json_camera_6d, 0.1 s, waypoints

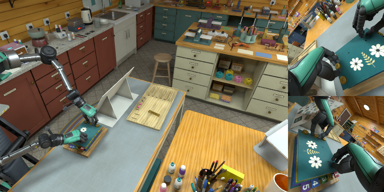R -365 267 1110, 35 58 73, 76 -64 14, 3, tips 15 38 124, 23 56 126, 6 56 126, -10 40 66, -21 39 60. L -349 178 1229, 0 78 63, -92 -24 30, 17, tips 15 -30 124, 24 -62 126, 6 -61 125, -10 -41 56, -22 -40 52. Base. Camera 977, 1 -79 -61
{"right": {"position": [-0.365, 0.267, 1.110], "rotation": [-0.549, -0.504, 0.667, 0.758, -0.637, 0.142], "gripper": 0.003, "thumb": [0.015, 0.038, 0.124], "index": [0.023, 0.056, 0.126], "middle": [0.006, 0.056, 0.126], "ring": [-0.010, 0.040, 0.066], "little": [-0.021, 0.039, 0.060]}, "left": {"position": [-0.349, 0.178, 1.229], "rotation": [-0.382, 0.579, -0.721, -0.924, -0.242, 0.296], "gripper": 0.017, "thumb": [0.015, -0.030, 0.124], "index": [0.024, -0.062, 0.126], "middle": [0.006, -0.061, 0.125], "ring": [-0.010, -0.041, 0.056], "little": [-0.022, -0.040, 0.052]}, "base": [0.000, 0.000, 0.000]}

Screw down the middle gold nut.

{"right": {"position": [-0.366, 0.274, 1.113], "rotation": [-0.547, -0.509, 0.665, 0.764, -0.628, 0.149], "gripper": 0.016, "thumb": [0.015, 0.025, 0.127], "index": [0.023, 0.055, 0.125], "middle": [0.006, 0.055, 0.126], "ring": [-0.010, 0.041, 0.066], "little": [-0.021, 0.038, 0.059]}, "left": {"position": [-0.347, 0.177, 1.229], "rotation": [0.075, 0.622, -0.779, -0.997, 0.047, -0.058], "gripper": 0.022, "thumb": [0.015, -0.026, 0.124], "index": [0.024, -0.066, 0.126], "middle": [0.006, -0.065, 0.125], "ring": [-0.010, -0.041, 0.057], "little": [-0.022, -0.040, 0.053]}, "base": [0.000, 0.000, 0.000]}
